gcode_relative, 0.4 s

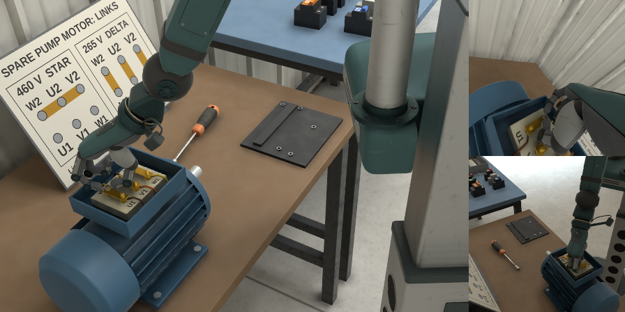R 1 602 206, -11 6 -99, 8 100 5, 4, tips 15 34 105, 22 61 108, 7 44 71. Base. Camera -720 336 868, 77 5 -64, 1 -100 -6

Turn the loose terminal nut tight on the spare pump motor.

G91 G1 X0.0 Y0.2 Z-0.4 A0.0 B0.0 C0.0 S0.2
M100 (thumb) 2.0 7.0 -0.9
M100 (index) -2.5 -8.3 -1.9
